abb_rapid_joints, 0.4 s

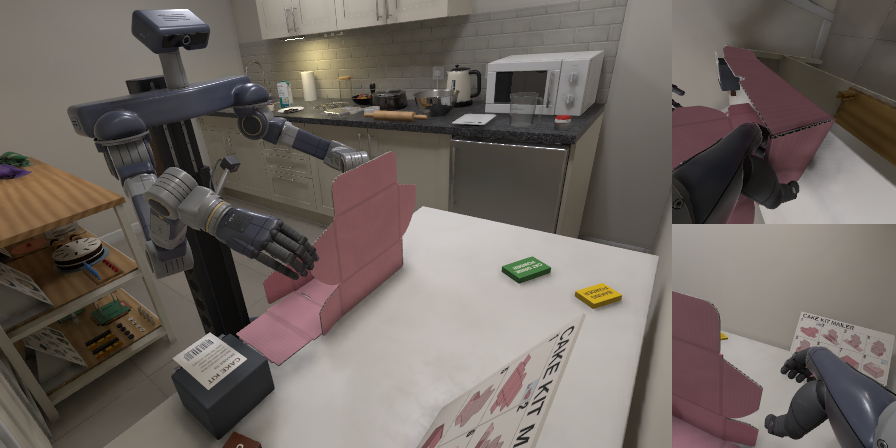R joints 17 55 -5 76 35 -76 5, 686 -212 204, 29 46 -84, 95 -3 31, 63, tips 15 8 124, 21 85 126, 4 86 125, -12 86 122, -27 88 109. L joints 35 62 -73 79 62 -56 -74, 634 109 40, 67 16 -72, 3 97 24, 38, tips 15 -20 125, 21 -73 125, 4 -73 125, -12 -74 122, -28 -76 109. Torso joints 553. Base. Camera 1133 -573 546, -62 65 -45, 76 64 -11
T_ROB_R: MoveAbsJ [16.7,55.4,-5.1,75.6,35.4,-76.1,5.0], vmax, fine, tool0;
T_ROB_R: g_MoveTo 62.6;
T_ROB_R: Set_thumb [15.2,7.8,124.1];
T_ROB_R: Set_index [21.0,85.2,125.6];
T_ROB_R: Set_middle [3.8,85.6,125.4];
T_ROB_R: Set_ring [-12.2,86.1,121.6];
T_ROB_R: Set_little [-27.4,88.3,109.4];
T_ROB_L: MoveAbsJ [34.9,62.1,-72.8,79.3,62.5,-56.1,-74.4], vmax, fine, tool0;
T_ROB_L: g_MoveTo 37.8;
T_ROB_L: Set_thumb [14.6,-20.4,124.6];
T_ROB_L: Set_index [20.8,-73.3,125.4];
T_ROB_L: Set_middle [4.4,-73.0,124.7];
T_ROB_L: Set_ring [-12.2,-74.0,122.0];
T_ROB_L: Set_little [-27.8,-75.7,109.5];
Set_torso [552.8];
Set_base [0.0,0.0,0.0];

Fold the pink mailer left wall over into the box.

T_ROB_R: g_MoveTo 62.7;
T_ROB_R: Set_thumb [15.4,8.6,123.9];
T_ROB_R: Set_index [21.0,85.8,125.7];
T_ROB_R: Set_middle [3.9,85.8,125.4];
T_ROB_R: Set_ring [-12.2,85.9,121.6];
T_ROB_R: Set_little [-27.5,88.5,109.0];
T_ROB_L: MoveAbsJ [35.1,61.6,-73.0,79.4,62.0,-55.5,-74.5], vmax, fine, tool0;
T_ROB_L: g_MoveTo 35.0;
T_ROB_L: Set_thumb [15.1,-20.5,125.3];
T_ROB_L: Set_index [21.7,-73.4,125.4];
T_ROB_L: Set_middle [4.4,-67.2,125.1];
T_ROB_L: Set_ring [-12.2,-65.6,122.0];
T_ROB_L: Set_little [-27.9,-70.3,109.5];
Set_base [-0.1,0.0,0.0];
